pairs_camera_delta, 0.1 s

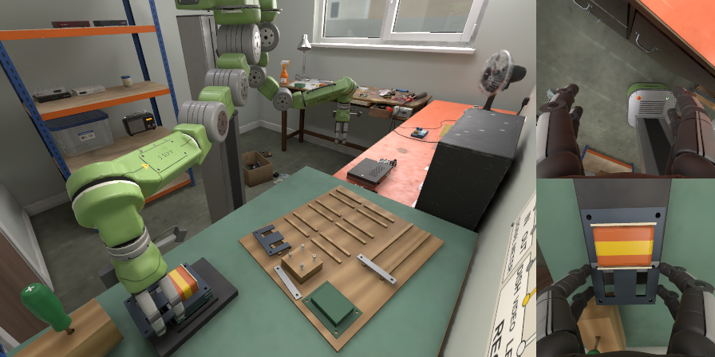R -214 235 477, 3 85 53, 72 35 -60, 91, tips 18 -54 147, 18 53 147, -18 53 147, -18 -54 146. L 379 -223 1325, 3 84 54, -21 53 -82, 126, tips 18 74 147, 18 -74 147, -18 -74 147, -18 74 147. Base. Camera 1378, -3 -84 -54

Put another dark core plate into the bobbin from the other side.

R: position x=+6 y=-4 z=+6 rotation rx=+0.1 ry=-0.2 rz=-0.1 grip=-15 thumb thumb_x=+0 thumb_y=+7 thumb_z=+0 index index_x=+0 index_y=-13 index_z=+1 middle middle_x=+0 middle_y=-11 middle_z=+1 ring ring_x=+0 ring_y=+15 ring_z=+1 | L: position x=+0 y=+0 z=+0 rotation rx=-0.1 ry=+0.0 rz=+0.0 | base forward=+0 left=+0 turn_left=+0.0
